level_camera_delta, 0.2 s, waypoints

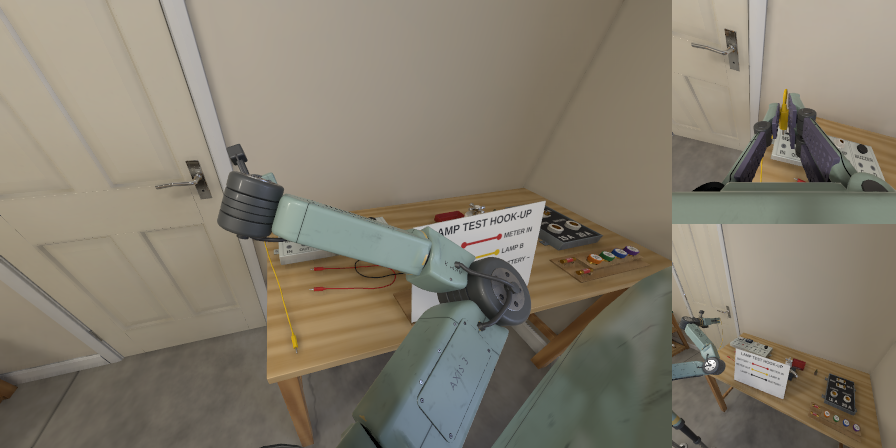R -179 235 464, -29 36 89, 90 -21 38, 11. Base. Head -33 36. Camera 554, 0 59 81, 100 0 0

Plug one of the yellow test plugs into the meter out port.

R504549530501494498489 B500500500
